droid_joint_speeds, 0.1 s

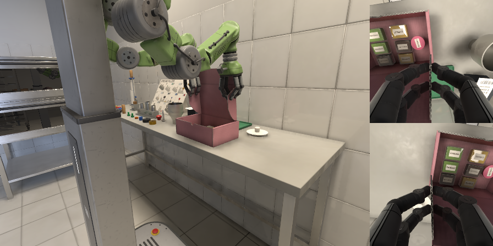R joints -8 -35 77 77 119 147 30, 431 -153 207, 11 0 -99, -14 99 -2, 0, tips 19 -6 146, 18 8 146, -18 8 146, -18 -6 146. L joints -16 -44 96 57 46 -131 -36, 434 105 206, 11 0 -99, 16 99 2, 0, tips 18 5 147, 18 -8 146, -18 -8 146, -18 6 146. Torso joints 787. Base. Camera -258 -660 315, 61 75 -26, 77 -64 -4

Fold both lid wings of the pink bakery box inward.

[-0.30, -0.24, -1.24, 1.60, 0.56, -1.11, 1.63, 1.00, 0.000, 0.000, 0.000, 0.000, 0.000, 0.000, 0.000, 0.000, 0.000, 0.000, 0.000, 0.000, -0.40, -0.91, -0.56, 1.36, -0.99, 1.17, 0.31, 1.00, 0.000, 0.000, 0.000, 0.000, 0.000, 0.000, 0.000, 0.000, 0.000, 0.000, 0.000, 0.000, -0.001, 0.000, 0.000, 0.00]
